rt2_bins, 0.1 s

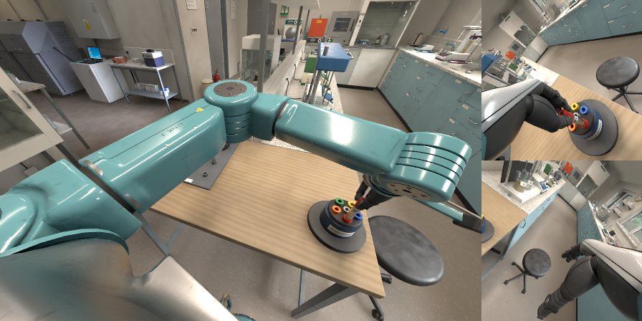R 415 -419 315, 0 0 -100, 100 0 0, 96, tips 15 -12 123, 21 106 124, 4 106 125. L 476 -70 178, 1 2 -100, -100 2 -1, 7, tips 16 -36 125, 25 -58 125, 6 -59 125. Base. Head 34 42. Camera 123 47 515, 62 42 -67, 56 -83 0

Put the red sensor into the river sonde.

0 128 128 128 128 128 128 0 128 128 128 128 128 128 128 128 128 128 128 128 128 128 128 255 128 128 128 128 128 128 128 128 128 128 128 128 128 128
